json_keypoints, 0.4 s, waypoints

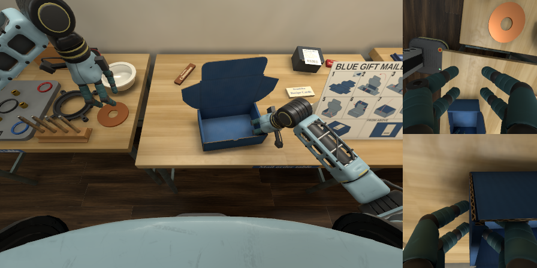R 481 -243 38, 35 9 -93, -16 99 3, 6, tips 19 -7 129, 19 15 130, -19 15 129, -19 -7 128. L 459 272 254, 0 0 -100, 99 14 0, 32, tips 18 24 131, 19 -24 131, -19 -23 132, -19 24 132. Base. Head 0 60. Camera 118 1 632, 49 0 -87, -1 -100 0
{"right": {"points": [438.6, -253.2, 149.6, 482.6, -255.9, 37.2, 478.5, -229.8, 38.0], "thumb": [19.2, -7.2, 128.6], "index": [18.6, 15.4, 129.6], "middle": [-18.6, 14.7, 129.5], "ring": [-18.6, -6.9, 128.4]}, "left": {"points": [459.3, 271.8, 374.1, 484.4, 275.5, 254.0, 433.2, 268.2, 254.2], "thumb": [18.5, 24.2, 131.0], "index": [18.6, -23.7, 131.3], "middle": [-18.6, -23.4, 131.6], "ring": [-18.6, 24.2, 131.6]}, "base": [0.0, 0.0, 0.000], "head": [-0.008, 1.055]}

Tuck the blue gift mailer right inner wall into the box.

{"right": {"points": [442.4, -254.0, 172.8, 485.4, -272.1, 58.7, 476.7, -216.3, 60.5], "thumb": [19.2, -29.0, 130.1], "index": [18.6, 34.0, 130.3], "middle": [-18.6, 35.2, 130.2], "ring": [-18.6, -29.3, 130.0]}, "left": {"points": [459.9, 271.2, 373.8, 485.0, 274.9, 253.7, 433.7, 267.5, 253.9], "index": [18.6, -23.5, 131.3], "middle": [-18.6, -23.5, 131.5], "ring": [-18.6, 24.2, 131.5]}}
